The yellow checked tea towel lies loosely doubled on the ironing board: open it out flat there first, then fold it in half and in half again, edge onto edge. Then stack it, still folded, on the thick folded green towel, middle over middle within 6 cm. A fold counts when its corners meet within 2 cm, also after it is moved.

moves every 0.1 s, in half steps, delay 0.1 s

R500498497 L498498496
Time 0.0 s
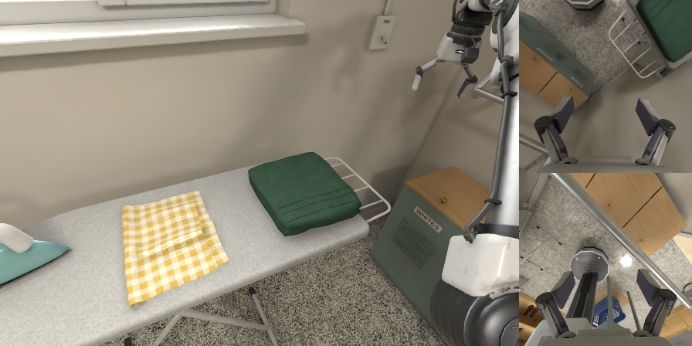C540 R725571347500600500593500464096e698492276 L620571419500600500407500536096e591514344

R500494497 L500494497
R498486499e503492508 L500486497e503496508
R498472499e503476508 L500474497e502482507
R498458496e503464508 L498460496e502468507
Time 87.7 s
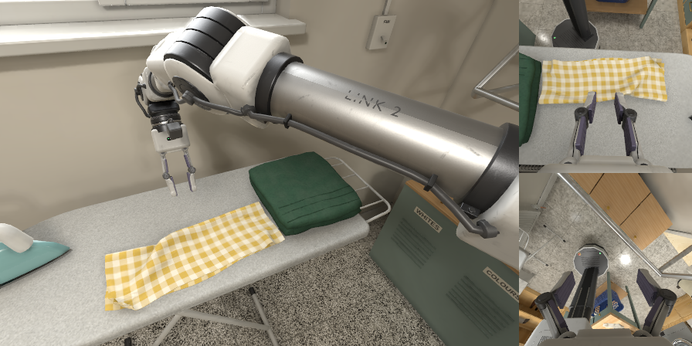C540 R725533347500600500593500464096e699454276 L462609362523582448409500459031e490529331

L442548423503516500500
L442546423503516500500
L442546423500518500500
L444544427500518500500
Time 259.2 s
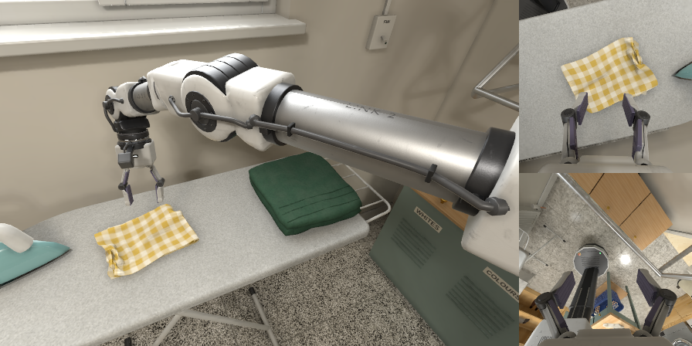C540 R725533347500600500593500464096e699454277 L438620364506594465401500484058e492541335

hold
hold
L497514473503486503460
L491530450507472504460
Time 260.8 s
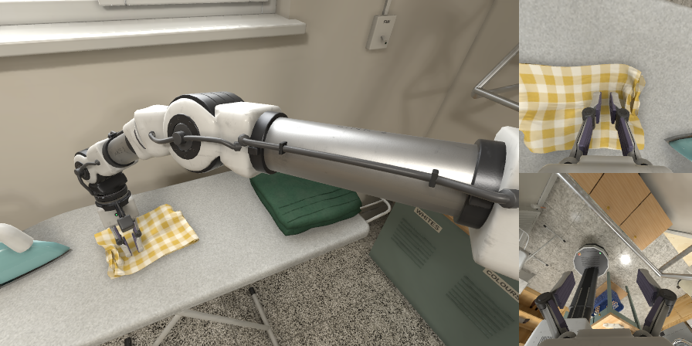C540 R725533347500600500593500464096e699454277 L433641344513597478417498444014e487549326

hold
hold
L494504489502500501527
L485506481
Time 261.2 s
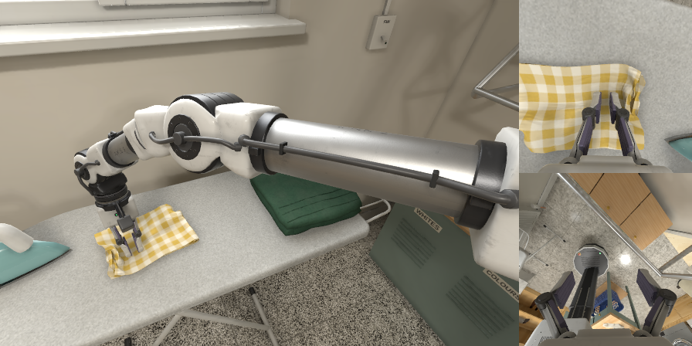C540 R725533347500600500593500464096e699454277 L433641344513597478417498444015e487549326

L489506482502500501500
hold
L502504494502500501497
hold
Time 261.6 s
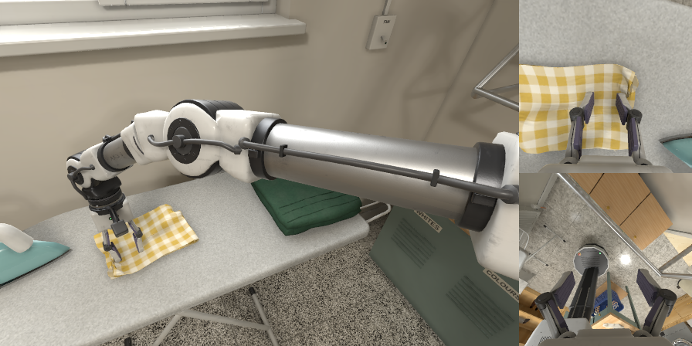C540 R725533347500600500593500464096e699454277 L430641342512597480417499444040e487551325

hold
hold
L501504496
hold
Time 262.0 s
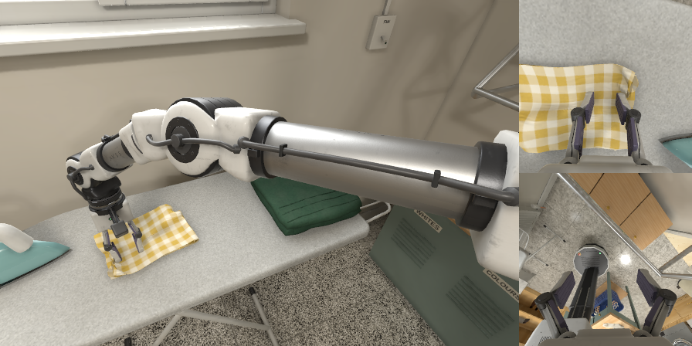C540 R725533347500600500593500464096e699454277 L430641342512597480417499444038e486550325

hold
hold
L495508488499500502523
L489510482
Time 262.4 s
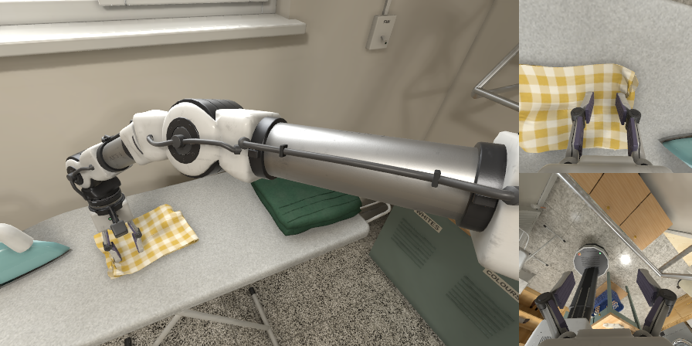C540 R725533347500600500593500464096e699454277 L430641342512597480417499444039e487551325

L490510484
hold
hold
L501506496499500502497
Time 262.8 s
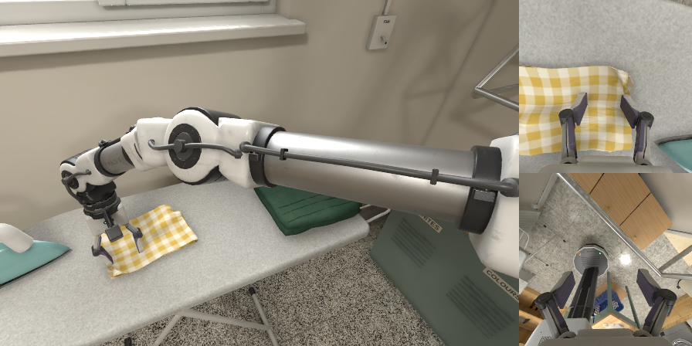C540 R725533347500600500593500464096e699454277 L428642341512597481417499444061e487554324

L501506496499500502496
L501504496499500502508
hold
L501506496
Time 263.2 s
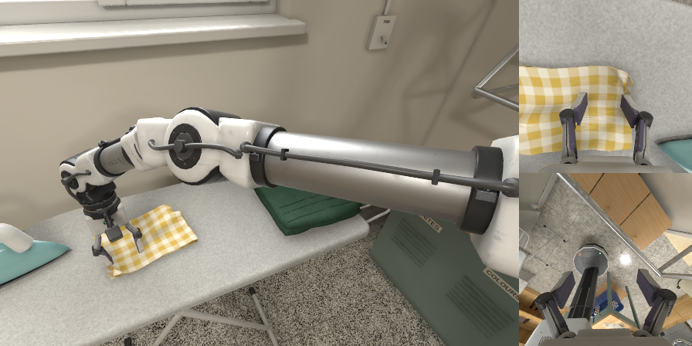C540 R725533347500600500593500464096e699454277 L428642341512597481417499444061e487554324

hold
hold
hold
L503476497494504498500
L506446500490508496500
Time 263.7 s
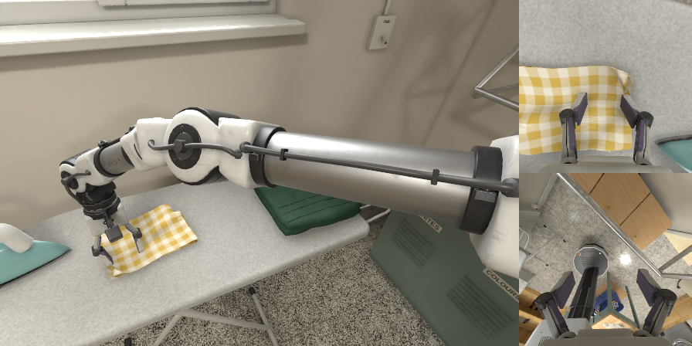C540 R725533347500600500593500464096e699454277 L428641340512597481417499444060e487554324

L522434517488510495500
L545440539488512492500
L556450551488512492500
L541468533
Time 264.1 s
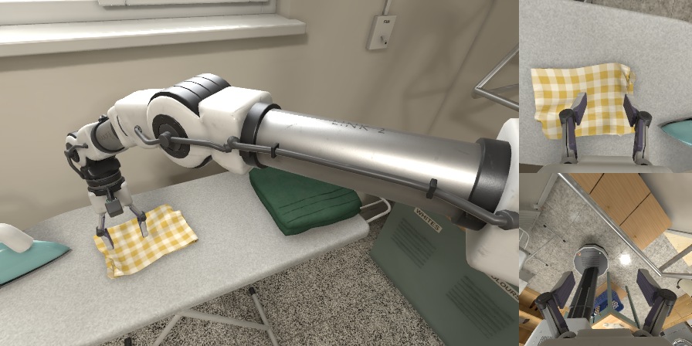C540 R725533347500600500593500464096e699454277 L433631346515595472413499451061e485544324

hold
L507496495
L502496494500500500500
hold
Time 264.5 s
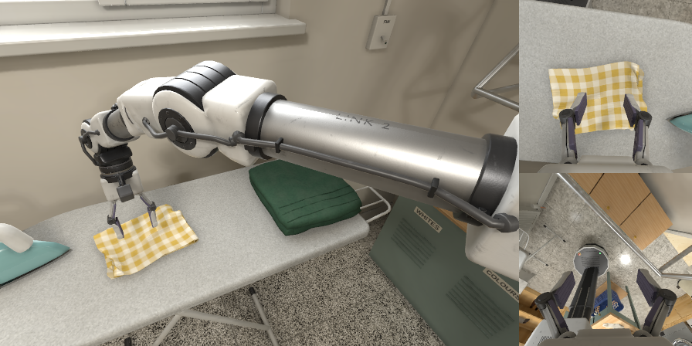C540 R725533347500600500593500464096e699454277 L436629350516594470412499452061e486541325

hold
hold
L504506522512494508460
L502516547525490514460
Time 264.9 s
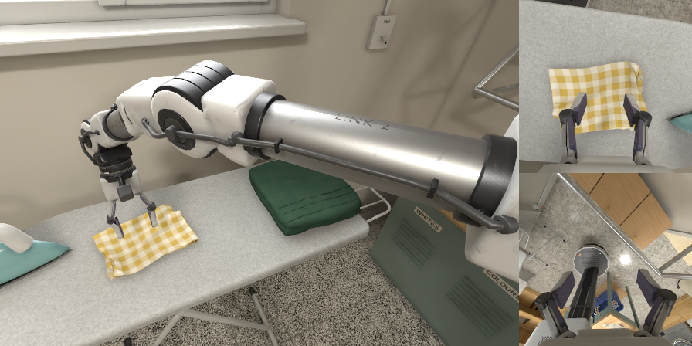C540 R725533347500600500593500464096e699454277 L436629350515594470412499452061e486541326

L501520559531486516461
L501520559530486518500
R501498496 L502524549525490514500
L501530533518494510500
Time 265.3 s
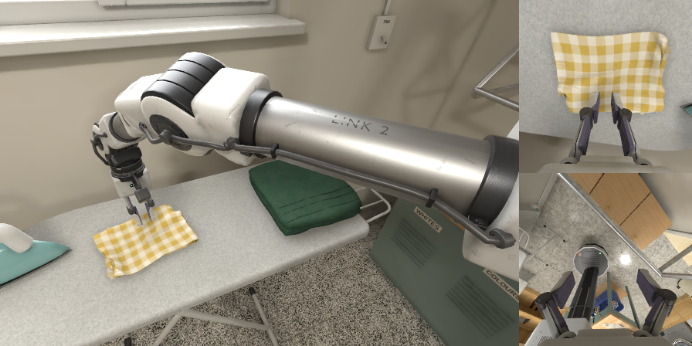C540 R725533347500600500593500464096e699454277 L436633363506599490417499444019e484539323

L501534514510496506500
L502534504
L503522497
hold
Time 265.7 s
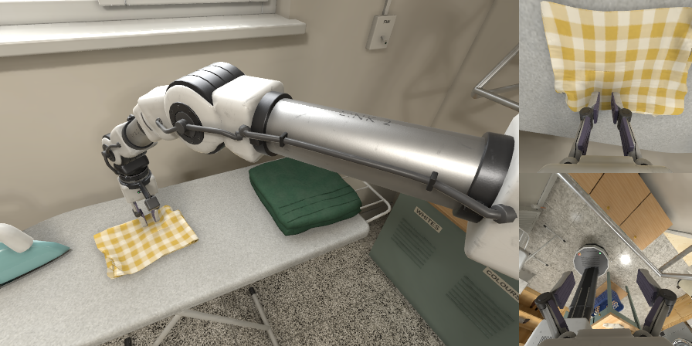C540 R725533347500600500593500464096e699454277 L436641366503600496419500442019e488542329

hold
hold
L503498497
L503498497
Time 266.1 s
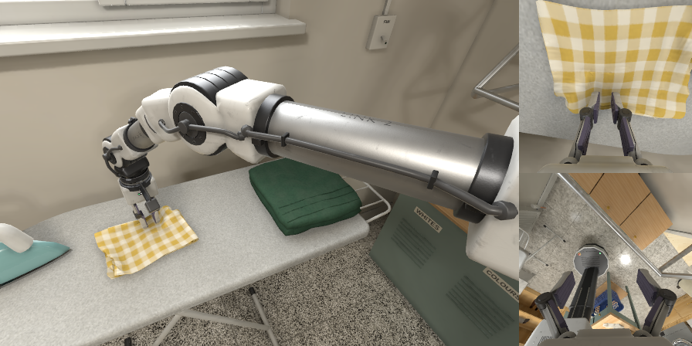C540 R725533347500600500593500464096e699454276 L436641366503600496419500442019e489544330

hold
hold
L514498505500500500504
L527498515
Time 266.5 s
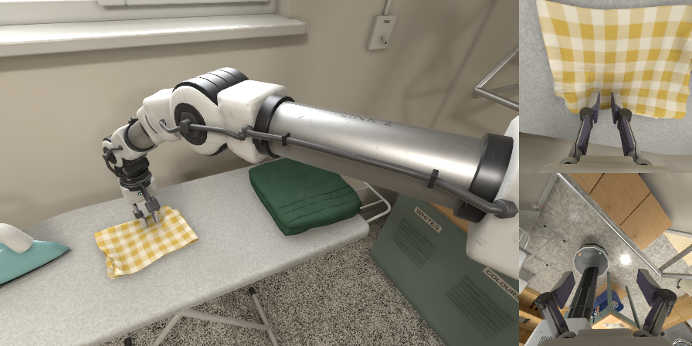C540 R725533347500600500593500464096e699454277 L436641366503600496419500442020e489544330

L533498520
L533498520
L524498513
L513494503
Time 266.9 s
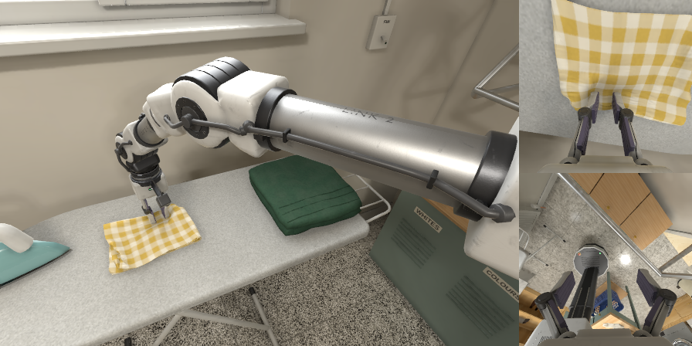C540 R725533347500600500593500464096e699454277 L441641371502600496419500442023e490541331

L507474495491506495500
L507452492482510490500
L511440488476514487500
L517440486475514486500
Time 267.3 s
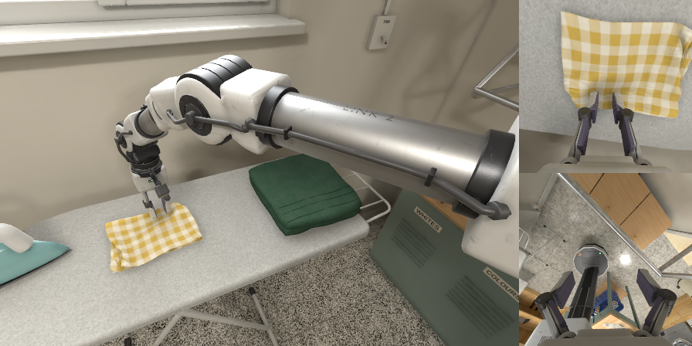C540 R725533347500600500593500464096e699454276 L442636371506599488416499446023e491541333

L525446477475514486500
L532450472476514485500
L536450468475514486500
L535454466476512487500
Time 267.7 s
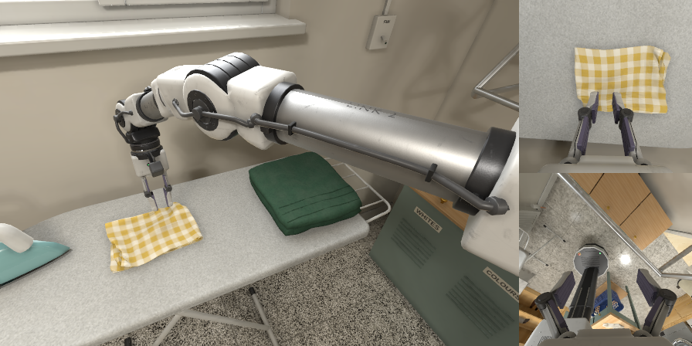C540 R725533347500600500593500464096e699454276 L446626367514595471411499455023e493541335

L524468476484508491500
L512482486
hold
hold
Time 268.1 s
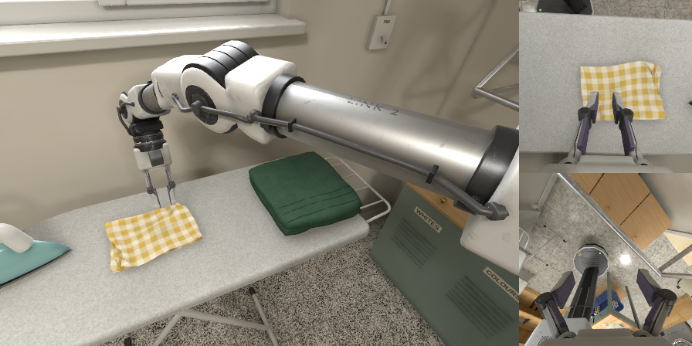C540 R725533347500600500593500464096e699454276 L450621364517591462409500459023e492538335

hold
L465520501523498510509
L425544507548498521500
L404556507559498527500
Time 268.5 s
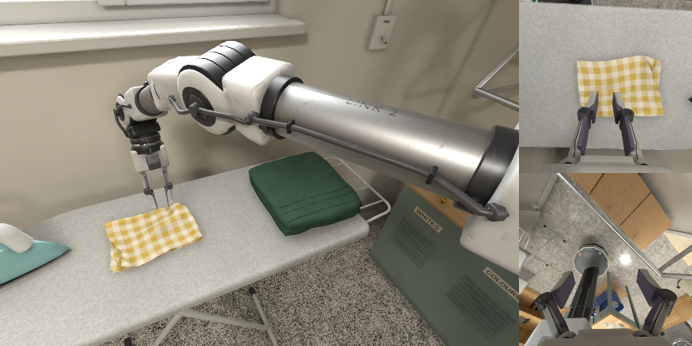C540 R725533347500600500593500464096e699454276 L445624365513595470409500459031e491538334

L410554509557498526500
L432546507544498520500
L459540504528498514500
L480538501513500509500
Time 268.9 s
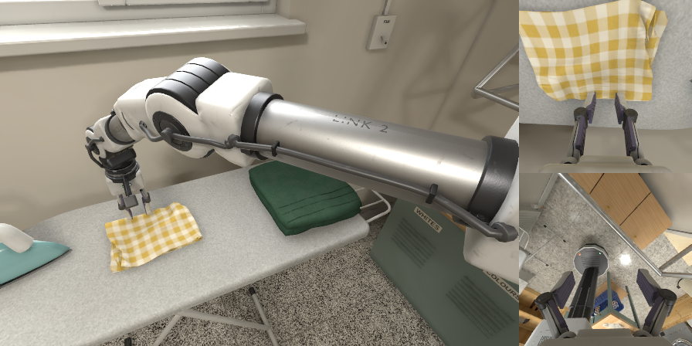C540 R725533347500600500593500464096e699454276 L429635367499600504409501458032e485540325

L493538499506500505500
L500524497
L501508496
hold
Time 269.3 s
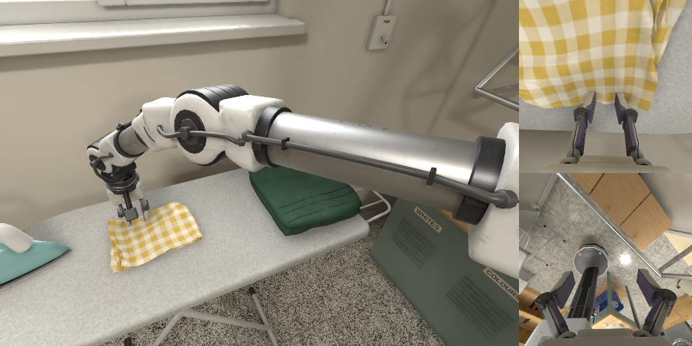C540 R725533347500600500593500464096e699454277 L427641368496600507410500457032e489548329

hold
hold
hold
hold
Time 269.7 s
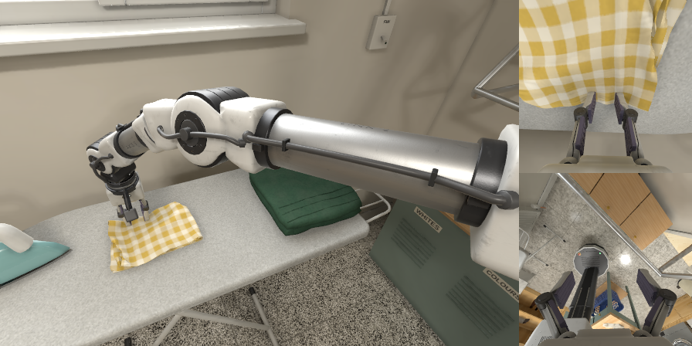C540 R725533347500600500593500464096e699454277 L427641367496600508410500457032e489549329

L511498499498500499490
L519496503497500500490
L517496502498500499490
L510496498498500499490
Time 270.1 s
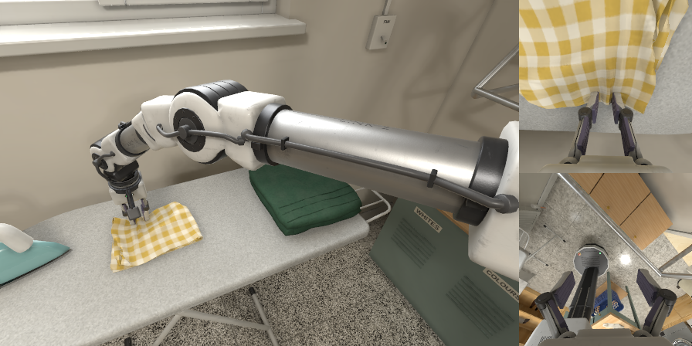C540 R725533347500600500593500464096e699454277 L429641368497600507409500457021e489547329

hold
hold
hold
hold
L508466497488506495505
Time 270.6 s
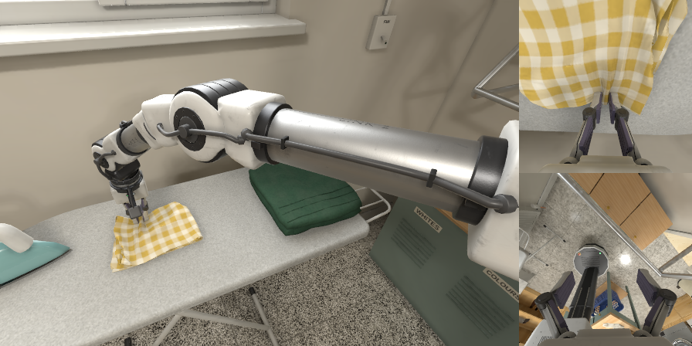C540 R725533347500600500593500464096e699454277 L429641368497600506409500458013e489546329

L515436495475510492500
L532428494468512491500
L553440491467512490500
L569450491465514488500
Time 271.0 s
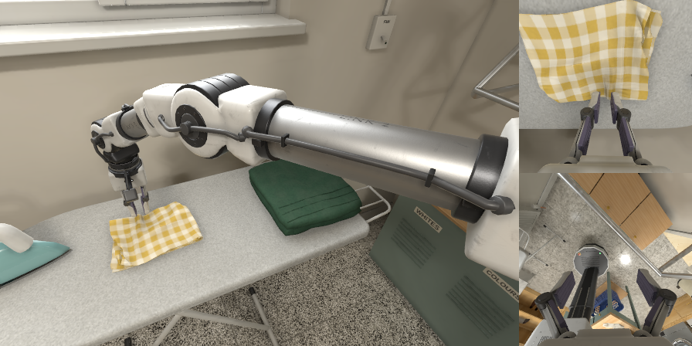C540 R725533347500600500593500464096e699454277 L431632368502600493407499463018e490545331

L574456491465514488500
L577458490465514488500
L574460491467512490500
L550472491477508493500
